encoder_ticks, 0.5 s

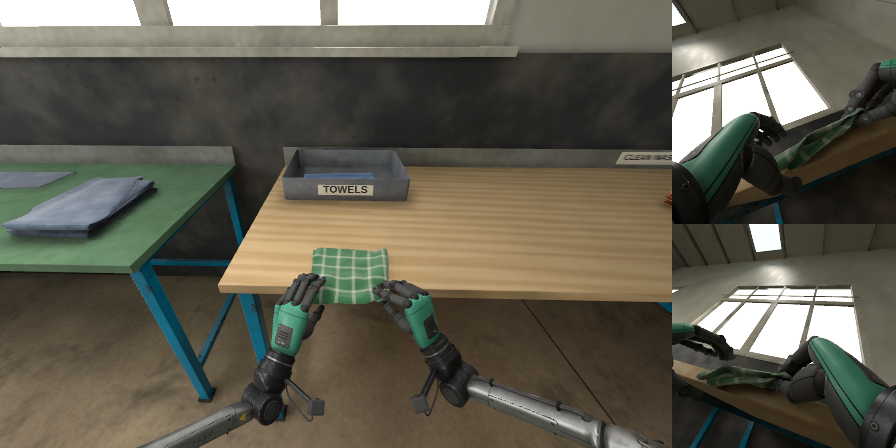R joints 54 42 -85 76 61 67 1, 591 -96 12, 75 66 -7, 8 1 100, 0, tips 15 37 125, 22 51 126, 5 51 126, -13 47 122, -28 49 109. L joints 43 31 -73 79 -110 -59 156, 597 37 -5, 89 -44 -12, -14 0 -99, 67, tips 15 -6 125, 21 -88 125, 4 -88 125, -13 -88 122, -27 -88 110. Torso joints 179. Base. Head 0 20. Camera 188 0 444, 85 0 -53, 0 -100 0
2665,2523,1083,2909,2745,2805,2059,0,15,37,125,22,51,126,5,51,126,-13,47,122,-28,49,109,2540,2400,1220,2943,792,1373,3822,67,15,-6,125,21,-88,125,4,-88,125,-13,-88,122,-27,-88,110,179,0,0,2048,2049,2278

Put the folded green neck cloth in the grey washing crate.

2665,2524,1083,2909,2745,2805,2059,0,20,77,103,18,27,114,5,38,119,-13,47,122,-28,49,109,2564,2367,1223,2901,794,1388,3832,66,15,-6,125,21,-88,125,4,-88,125,-12,-88,122,-28,-90,109,179,0,0,2048,2049,2279
